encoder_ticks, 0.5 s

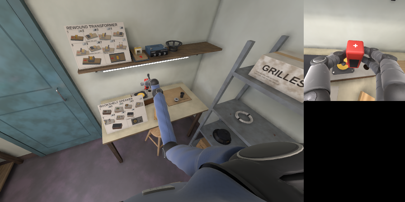R joints 24 0 8 92 -7 -59 89, 1040 -301 1091, 84 -1 -54, -1 -100 1, 35, tips 0 -29 176, 15 29 178, -15 29 178. Torso joints 934. Base. Head -20 44. Camera 136 -33 1753, 67 -24 -70, -34 -94 0
2324,2047,2135,3098,1971,1378,3062,35,0,-29,176,15,29,178,-15,29,178,934,0,0,2048,1822,2554

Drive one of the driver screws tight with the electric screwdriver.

2323,2046,2135,3097,1970,1382,3062,20,0,5,161,15,2,168,-15,1,168,935,0,0,2048,1823,2554
